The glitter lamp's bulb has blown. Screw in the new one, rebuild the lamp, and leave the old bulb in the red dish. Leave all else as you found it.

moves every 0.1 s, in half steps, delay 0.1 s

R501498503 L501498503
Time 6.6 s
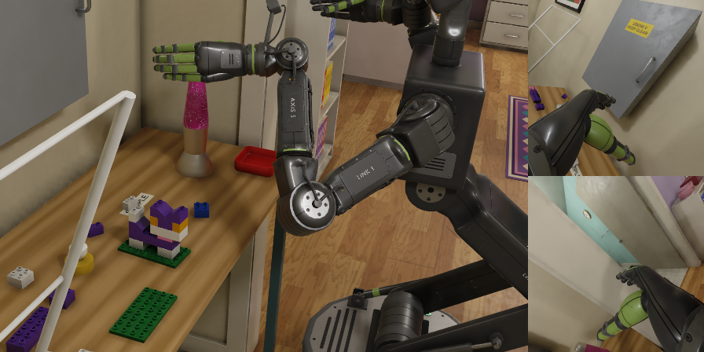C527 R542591658403515481481500598096t515488623i521606624m504606625r487607622l472604602e596564712 L468601580425525561565518574096t515512623i521394624m504394625r487393622l472396602e532652522

hold
Li501500500r500511501l500502501
Li502500500m501500500r500542494l502524507
R502500501 Lm502500500r502564467l506554496
Li502500500r503553448l507562468
Lr502524454l504539454
Lr501504475l502513462
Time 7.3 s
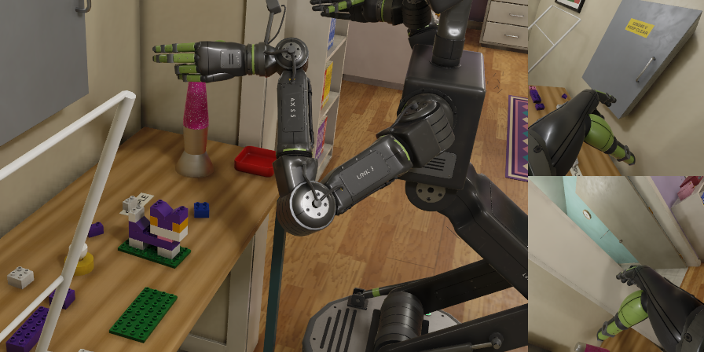C527 R542591658403515481481500598096t515488623i521606624m504606625r487607622l472604602e596564712 L468601580425525561565518574096t515512623i523395624m506394625r490460582l478458588e532652522

Ll500499483
Lr500500497
Lr500500498
Ri501500500r500489501l500498501 Ll501500499
Ri502500500m501500500r500458494l502476507 Lr500500499
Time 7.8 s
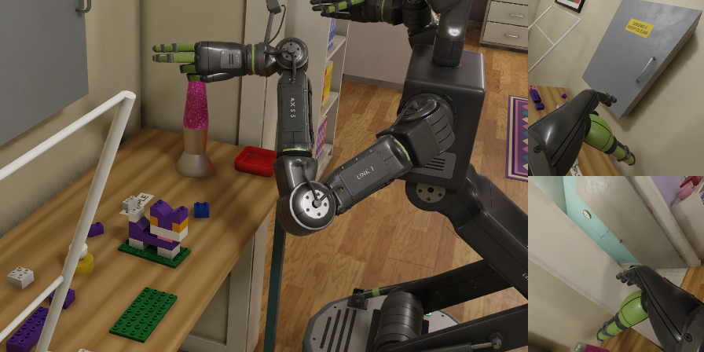C527 R542591658403515481481500598096t515488623i521606624m504606625r487605622l472604602e596564712 L468601580425525561565518574096t515512623i524395624m506394625r490460567l478461561e532652522

Rm502500500r502436467l506446496
Rm502500500r503448447l507438468
Ri501500500r502476454l504461454
Rr501496475l502487462
Rr500500493l500501484
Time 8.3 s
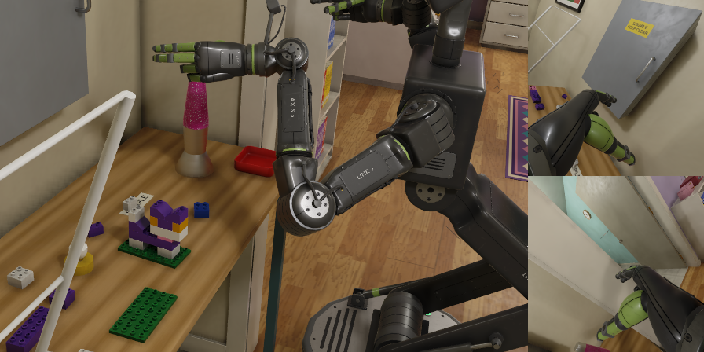C527 R542591658403515481481500598096t515488623i524605624m506606625r490540570l478539566e596564712 L468601580425525561565518574096t515512623i524395624m506394625r490460566l479461560e532652522

Rl501500495
R501494503r500500498 L502494501
R501486503l500500498e500488500 L502484501e501486498
R501472503e498472499 L501472503e501474498
R502462501l500500499e498460499 L501460503e500462500
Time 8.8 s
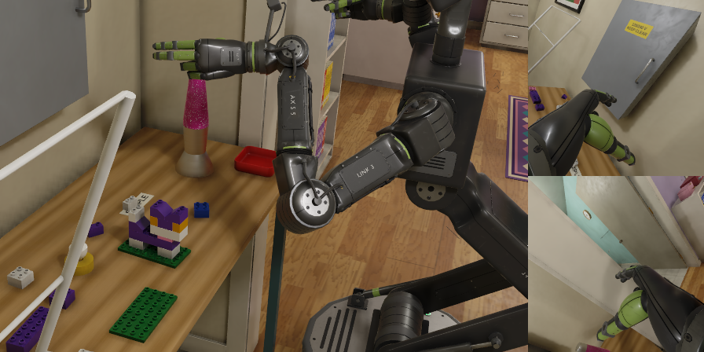C527 R542588658403515481481500598096t515488623i524605624m506606625r490540566l478539560e596561712 L468598580425525561565518574096t515512623i524395624m506394625r490460566l479461560e532649522

R501498503e496494498 L501498503e503498499
R501516503e500518500 Le500518500
hold
L502492501
hold
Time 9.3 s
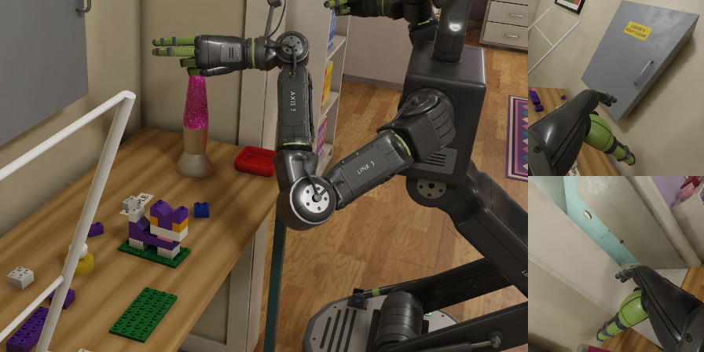C527 R542588658403515481481500598096t515488623i524605624m506606625r490540566l478539560e596561712 L468598580425525561565518574096t515512623i524395624m506394625r490460566l479461560e531649522

Rt500501500i500499500m500499500 Lt500499500i500501500m500501500
R501508503497502496500t500512501i500492501m500488500e506496496 L505500504t500488501i500515501m500512500
R501520503494504490500i500492501e513490491 L510504507499500497500
R500540504489506481500t500507501i500493501m500490500e503492488 L516508512496498494500t500486501i500513500m500512500
R501562507483510472500t500503500i500495500e489498490 L522512515495498491500t500488500i500504500m500512500
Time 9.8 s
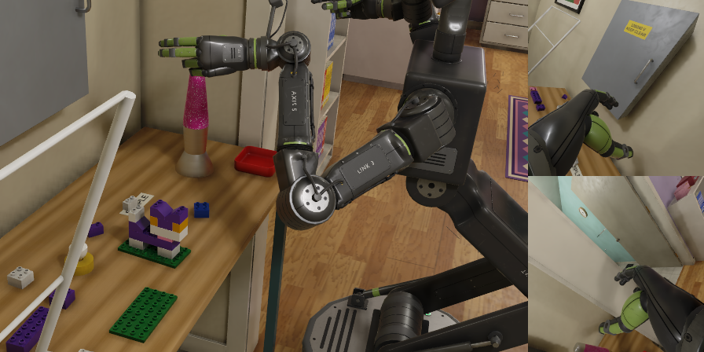C527 R542593659404521483484505599082t515499624i524597625m506595625r490540566l478539560e597560711 L470599581425528560565517574077t515500624i524410625m506406625r490460566l479461560e531649522

R502586510474516463500t500503501i500497500m500498500e489498486 L524516519496498489500t500494500i500505500m500510500
R505600509466522455500t500511501i500495501m500495500r500501498l501500498e478504489 L529520523495498487500t500494500i500505500m500505500
R513602506460526454500t500504500i500499500m500498500r500501500l501500500e462516499 L535522528494498484500i500502500
R521602503453530455500t500509500i500496500m500495499r500501498l500501498e454528511 L540528533494498481500t500490500i500504500m500503500r500500498l500500498
R522592500443534461500t500494499i500501499m500503500r500500501l500500501e459534525 L543530534492498480500t500497500r500500499l500500499e478476523
